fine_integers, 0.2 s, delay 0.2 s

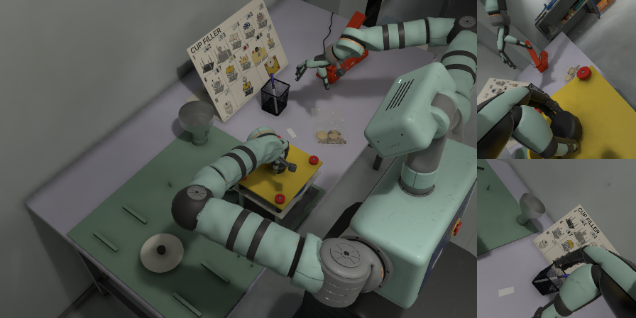R 487 -369 1001, -1 0 -100, 98 17 -1, 81, tips 13 -10 103, 18 89 104, 3 90 105. L 402 -70 956, 1 0 -100, -26 97 -1, 38, tips 13 -13 105, 20 -64 105, 5 -64 105. Base. Camera -29 643 1993, 40 -49 -78, -78 -62 -1
48734,-36936,100146,-20155,-24018,60,8060,1260,-1040,10328,1782,8901,10427,340,8964,10527,40224,-7006,95630,-4078,31060,-68,3823,1323,-1314,10465,2002,-6396,10535,537,-6398,10527,0,0,0

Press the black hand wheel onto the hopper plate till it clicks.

48735,-36945,100144,-20156,-24016,60,8060,1258,-1031,10331,1784,8896,10429,337,8961,10529,40279,-6979,94870,-4086,31059,-74,2367,1602,-4524,9453,1797,-4662,10133,508,-4764,10022,-2,1,-1
